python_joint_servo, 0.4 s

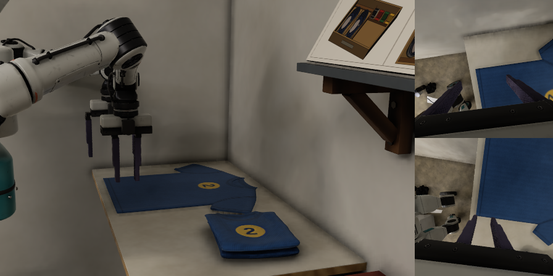R joints 110 -11 -119 70 -58 69 -7, 447 97 97, 0 0 -100, 97 -23 0, 39. L joints 102 56 -109 84 98 -82 103, 511 377 96, 0 0 -100, 98 -22 0, 128. Torso joints 337. Base. Camera -38 -1137 489, 50 84 -21, 86 -51 2
right.servo_j([1.919, -0.197, -2.070, 1.224, -1.018, 1.201, -0.117])
right.gripper.move(0.039)
left.servo_j([1.787, 0.981, -1.910, 1.462, 1.709, -1.428, 1.802])
left.gripper.move(0.128)
torso.move(0.337)
base.move(0.000, 0.000, 0.000)

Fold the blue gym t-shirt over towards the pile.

right.servo_j([1.881, -0.209, -2.093, 1.213, -1.040, 1.172, -0.114])
left.servo_j([1.743, 0.977, -1.914, 1.447, 1.694, -1.388, 1.794])
left.gripper.move(0.078)
base.move(0.000, 0.000, 0.001)
